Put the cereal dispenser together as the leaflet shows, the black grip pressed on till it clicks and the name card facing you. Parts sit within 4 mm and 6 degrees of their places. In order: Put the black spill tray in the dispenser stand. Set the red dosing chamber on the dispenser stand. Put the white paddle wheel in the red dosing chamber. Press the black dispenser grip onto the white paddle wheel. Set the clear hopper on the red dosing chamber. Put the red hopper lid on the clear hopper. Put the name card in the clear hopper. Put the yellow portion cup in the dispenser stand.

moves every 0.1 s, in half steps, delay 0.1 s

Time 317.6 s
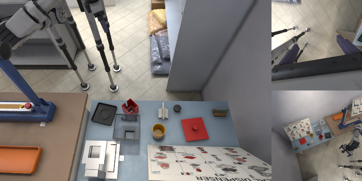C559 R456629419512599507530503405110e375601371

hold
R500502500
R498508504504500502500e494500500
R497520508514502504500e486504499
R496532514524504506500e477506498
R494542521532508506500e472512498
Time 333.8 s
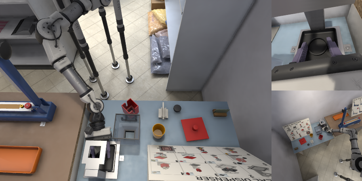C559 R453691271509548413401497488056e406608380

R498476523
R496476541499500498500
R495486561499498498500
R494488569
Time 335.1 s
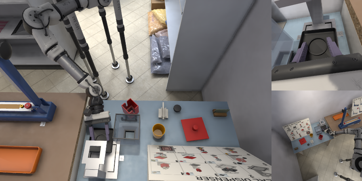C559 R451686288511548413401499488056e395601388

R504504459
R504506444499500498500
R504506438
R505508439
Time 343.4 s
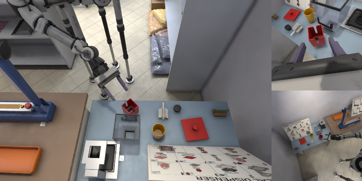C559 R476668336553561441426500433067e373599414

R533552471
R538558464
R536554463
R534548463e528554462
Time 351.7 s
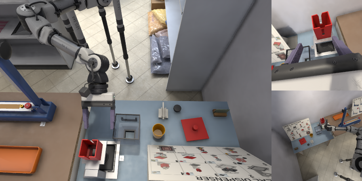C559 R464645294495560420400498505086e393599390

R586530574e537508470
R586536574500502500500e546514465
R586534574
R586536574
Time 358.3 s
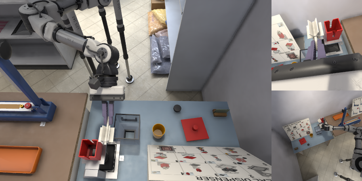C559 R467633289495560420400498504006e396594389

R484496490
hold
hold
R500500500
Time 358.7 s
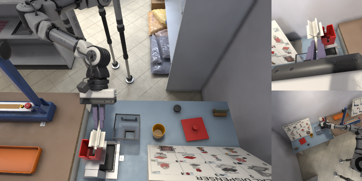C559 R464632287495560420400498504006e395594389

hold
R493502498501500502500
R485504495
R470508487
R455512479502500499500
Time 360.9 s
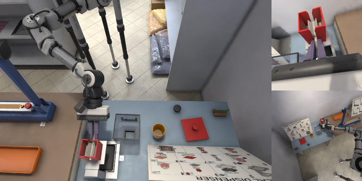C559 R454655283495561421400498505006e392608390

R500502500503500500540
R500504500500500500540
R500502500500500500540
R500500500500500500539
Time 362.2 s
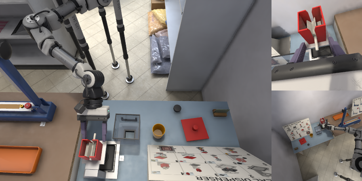C559 R454655283495562421400498505065e392608390

R502482520
R503468540
R509462553504500499500
R526468557510498499500
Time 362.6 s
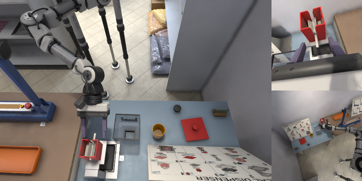C559 R454651288495562421400498505065e389604393

R546482553518498500500
R573500550526498499500
R594510550530498501500
R606518551531498499500e565486453
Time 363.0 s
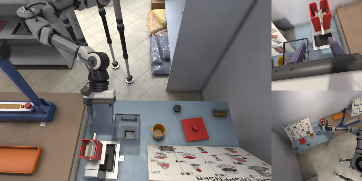C559 R465648299496572430400498504065e394599389

R607522550531498499500e573490452
R607524547531498499500e578498453
R607524547531498499500e580506454
R609528548531498499500e587512456
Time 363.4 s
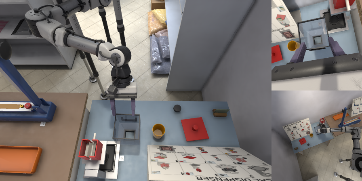C559 R487652309497585447400497502065e410599379

R607530547530498498500e588518460
R606536545530498498500e587522466
R602540544530498498500e593524469
R601548539528496499500e592530475
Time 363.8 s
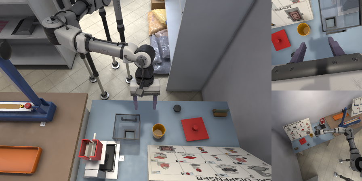C559 R508659318498594466400498500065e428603372

R598552536528496499500e596536479
R598556536528498499500e599542485
R597554538528498499500e598542491
R591548534526498499500e597534498
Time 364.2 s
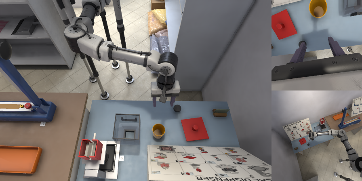C559 R528669325499599485400499499065e448610368

R580542531521498500500e586532504
R559530522514500498500e561522505
R537518515509500498500
R517508507504500499500
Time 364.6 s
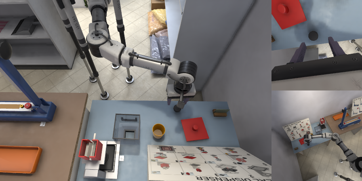C559 R543676331500600499400500498065e462615369

hold
hold
R499500498
hold
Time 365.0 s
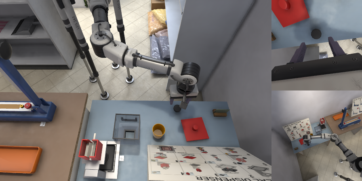C559 R544677331500600500400500497065e463616369

hold
R500502500500496500500
R500506500500492500500
R500512497500486500500
R500516497500480500500
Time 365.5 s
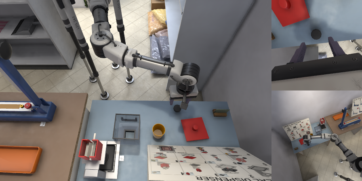C559 R544678331500600500400500492065e463616369

R500522497500474500500
R502528499499474498500
R502544499499482498500
R500556500498490501500
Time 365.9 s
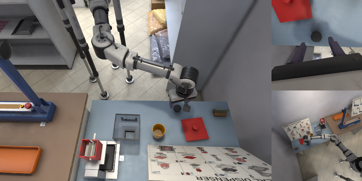C559 R545684330501600500403501476065e463620370

R500560500e507526505
R500550500e505518503
R500536500e503514503
R500526500e504512502
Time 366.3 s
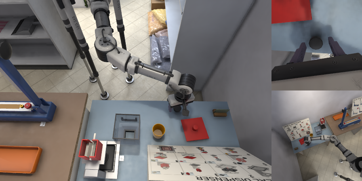C559 R545694330500600500403500474065e465624370

R500514500
hold
hold
hold
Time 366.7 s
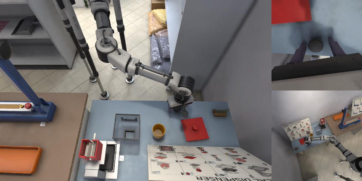C559 R545696330500600500403500475065e465625371

hold
R500500500500500500460
R500500500500500500460
R500500500500500500460
hold
R500500500500500500460
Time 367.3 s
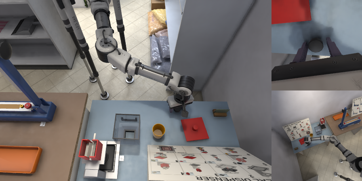C559 R545696330500600500403500475040e465625371

R500500500500500500460
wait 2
R500492500
R500480500
R493458495494500500500
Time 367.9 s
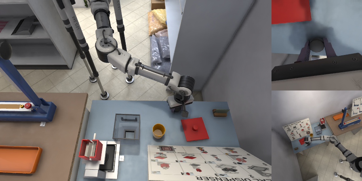C559 R545695330500600500403500475038e465624370

R481436490482500500500
R461420483472500501500e437444489
R442414476464500502500e418432492
R427418471462502502500
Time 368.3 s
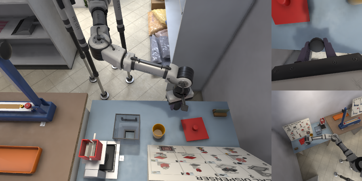C559 R539682328499599485403496475038e453614369

R420422469460502500500
R417428469460502500500
R414432469459500502500
R413436467460500503500e415446521
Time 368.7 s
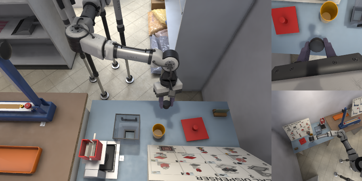C559 R523667322499591458403489478038e434604370

R412440466460502503500
R412446466459502502500
R411452469459502502500
R410456467459502502500
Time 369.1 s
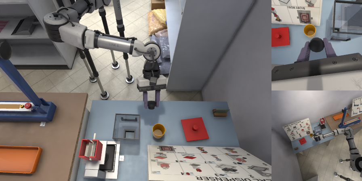C559 R505655316498575434403482483038e418595376

R407460467459502502500
R406468465459500502500
R407478464459500502500e434498540
R410490464459502502500
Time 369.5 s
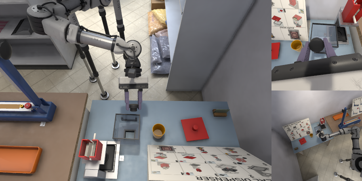C559 R486648309497554416403476489038e403594384

R410498464459502502500
R413508464459502502500
R416516465457502503500
R423522467459502502500
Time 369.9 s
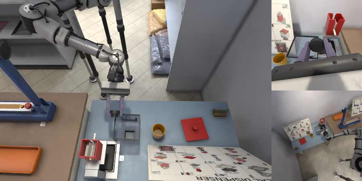C559 R468648302496528404404474497038e392601390

R430524471462502502500
R446522478469502501500
R466516485479500503500
R481510490489500502500
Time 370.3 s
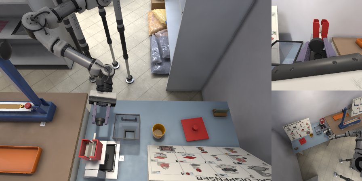C559 R456652297495504400404473504038e388612394

hold
hold
hold
hold
R501500489
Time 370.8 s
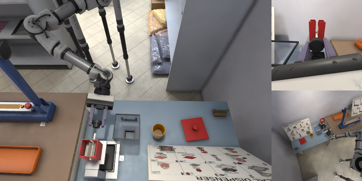C559 R454653296495500400404473505038e387613394

R500500479
R500500476
R500500479
R500500482
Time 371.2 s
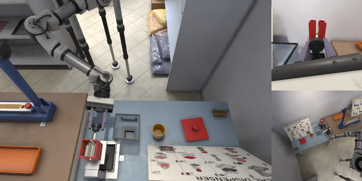C559 R454653292495500400404472505038e389613393

R498500483
R499500487
R499500490
hold
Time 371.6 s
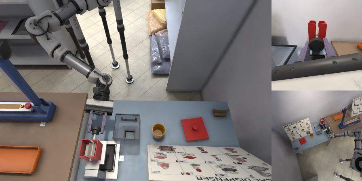C559 R454653289495500400404472505038e390613392

R500500497
hold
hold
hold
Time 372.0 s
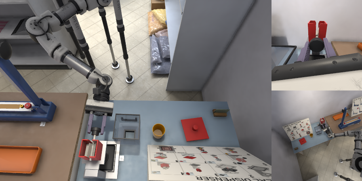C559 R454653288495500400404472505038e390613392

hold
R499500496
R498500491
R498500486
R500502482
R501502483
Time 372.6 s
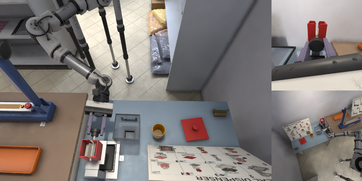C559 R454653286495500400404472505038e391613391

R500502484
hold
R498502486500502500500
hold
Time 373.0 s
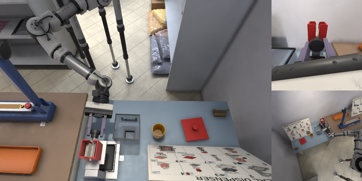C559 R454653286495500400404472505038e391613391

hold
R498504491
R499504496
R498504501
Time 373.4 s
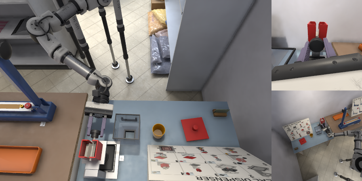C559 R454653286495500400404473505038e391614391

R498504507
R499502511
R499502511
hold
